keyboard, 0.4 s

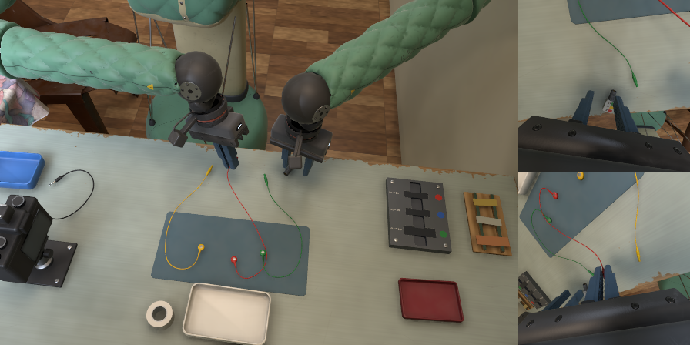R -49 738 505, 25 95 -21, -84 32 44, 5. L 91 764 514, 0 100 0, -90 0 43, 36. Camera 807, 1 84 54, 100 -1 0

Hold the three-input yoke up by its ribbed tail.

R> a19 r18 w1 k4 e12 l9 x5 L> a17 f18 w6 e7
